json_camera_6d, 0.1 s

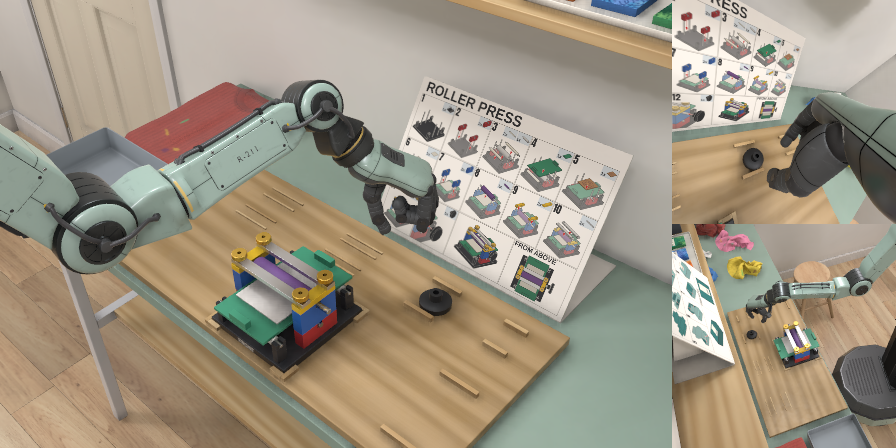R 107 0 1217, 7 78 62, 100 -4 -7, 23, tips 20 27 148, 20 85 150, 8 52 89, -13 49 79. Base. Camera 965, -4 -78 -62
{"arm": {"position": [0.107, 0.000, 1.217], "rotation": [0.026, -0.620, 0.784, 0.997, -0.042, -0.066], "gripper": 0.023, "thumb": [0.020, 0.027, 0.148], "index": [0.020, 0.085, 0.150], "middle": [0.008, 0.052, 0.089], "ring": [-0.013, 0.049, 0.079]}, "base": [0.000, 0.000, 0.000]}

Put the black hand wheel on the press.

{"arm": {"position": [0.148, -0.002, 1.215], "rotation": [-0.001, -0.628, 0.779, 0.997, -0.063, -0.050], "gripper": 0.022, "thumb": [0.020, 0.027, 0.149], "index": [0.020, 0.084, 0.150], "middle": [0.009, 0.053, 0.089], "ring": [-0.013, 0.049, 0.079]}, "base": [0.000, 0.000, 0.000]}
